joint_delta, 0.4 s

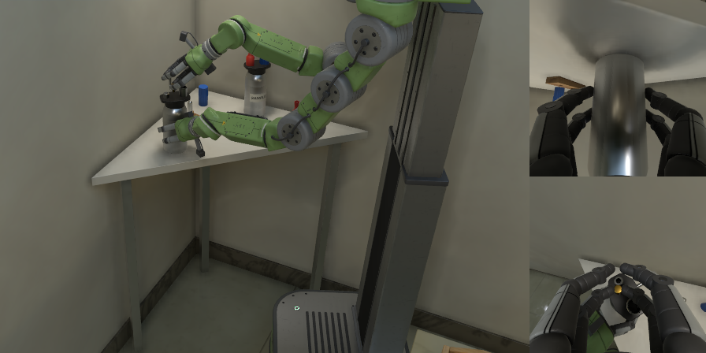R joints 3 -40 74 75 156 72 -106, 584 -238 1067, 74 -9 -67, -12 -99 0, 6, tips 18 -11 147, 18 11 147, -18 12 147, -18 -12 147. L joints -36 28 -9 59 45 -30 -127, 572 -248 884, 49 -69 -53, 82 58 0, 67, tips 18 43 146, 18 -40 147, -18 -40 147, -18 43 147. Torso joints 830. Base. Camera 360 1517 1942, -3 -82 -57, -100 0 6

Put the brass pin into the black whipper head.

R501496501504501500500499t500500500i500500500m500492497r500508498 L500497500503501501499485t500482498i501530494m501530493r501467493 B500500500
